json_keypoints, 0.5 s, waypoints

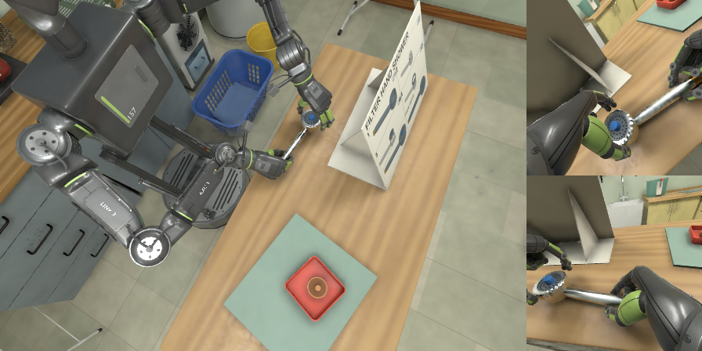R 506 63 14, 19 66 -72, 96 -28 0, 10, tips 15 29 124, 16 63 126, 6 44 66, -10 41 59, -22 41 53. L 544 203 46, 0 0 -100, -95 30 0, 79, tips 15 0 124, 24 -94 125, 6 -94 126, -10 -40 66, -21 -39 59. Base. Camera 630 -249 783, -21 27 -94, 92 38 -9
{"right": {"points": [482.5, -16.3, 100.3, 491.5, 67.7, 13.8, 520.3, 59.3, 13.8], "thumb": [15.2, 28.8, 124.1], "index": [15.6, 63.3, 125.8], "middle": [6.5, 44.2, 66.0], "ring": [-9.9, 41.3, 59.3], "little": [-21.8, 40.9, 53.5]}, "left": {"points": [545.0, 203.3, 165.9, 497.1, 218.0, 46.1, 591.7, 188.4, 45.7], "thumb": [15.4, 0.2, 124.3], "index": [23.9, -94.0, 125.5], "middle": [6.3, -93.9, 125.6], "ring": [-10.1, -40.5, 66.0], "little": [-21.4, -38.7, 59.2]}, "base": [0.0, 0.0, 0.000]}

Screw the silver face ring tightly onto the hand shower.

{"right": {"points": [482.4, -16.1, 100.7, 496.2, 66.4, 14.2, 515.4, 60.8, 14.2], "thumb": [15.3, 33.7, 123.0], "index": [15.4, 57.8, 124.4], "middle": [6.5, 44.2, 67.0], "ring": [-10.0, 41.3, 59.4], "little": [-21.2, 40.8, 53.2]}, "left": {"points": [547.1, 204.9, 166.2, 508.6, 172.0, 46.6, 585.1, 235.7, 45.9], "thumb": [15.3, 0.2, 124.2], "index": [23.9, -94.7, 125.5], "middle": [6.2, -94.5, 125.6], "ring": [-10.1, -40.4, 66.1], "little": [-20.7, -38.9, 58.7]}}
